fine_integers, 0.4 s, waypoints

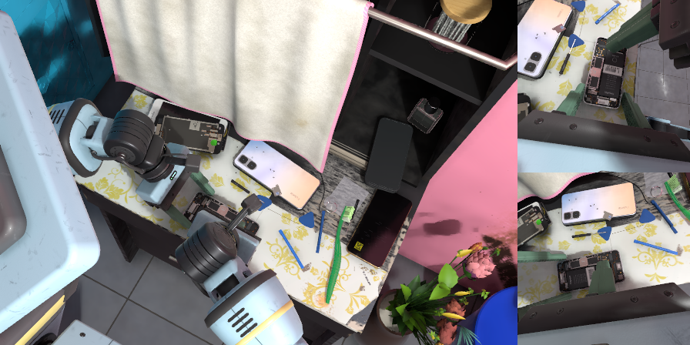R 470 -287 38, 53 -1 -85, -3 -100 -1, 0. L 475 -200 20, -2 -60 -80, -100 4 -1, 66. Camera 147 -414 1163, 36 12 -93, 46 -89 7
47039,-28722,3826,30198,-446,8571,0,47468,-19958,1968,18128,-18943,6112,6631

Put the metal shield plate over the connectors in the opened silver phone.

47992,-28997,3821,30024,-1310,8522,3111,47452,-19966,1933,18064,-19014,6080,5848
